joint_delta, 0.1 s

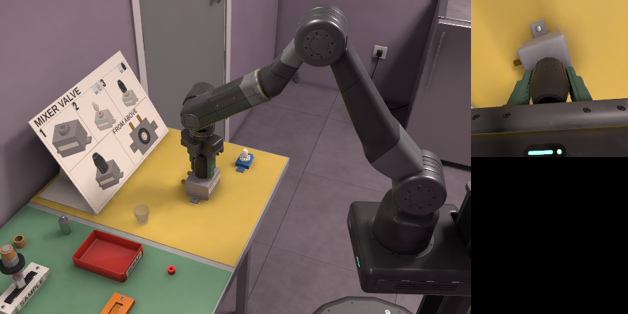R joints 11 45 78 0 57 -68, 585 -172 73, 0 0 -100, -83 56 0, 46. Torso joints 481. Camera 495 892 965, 0 -78 -62, -100 -2 2

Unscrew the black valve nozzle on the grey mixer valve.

R500500501501501232490
